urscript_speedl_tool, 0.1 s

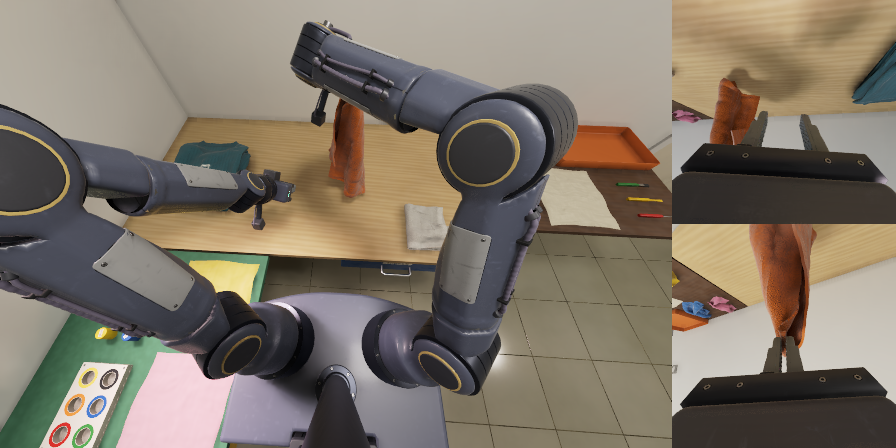R 38 332 577, 32 64 70, -91 0 41, 6. L -156 533 433, 15 73 66, -96 -5 27, 46. Base. Head 3 60. Camera 1545, 0 87 49, 100 0 0

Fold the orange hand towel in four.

speedl(in_tool([-0.028, 0.004, 0.051, 0.15, -0.03, 0.14]), a=5) # right
rq_move(238) # right
speedl(in_tool([-0.055, -0.088, 0.013, 0.00, -0.34, -0.07]), a=5) # left
rq_move(155) # left
set_base([0.000, 0.000, 0.00])
set_head([0.00, 0.00])
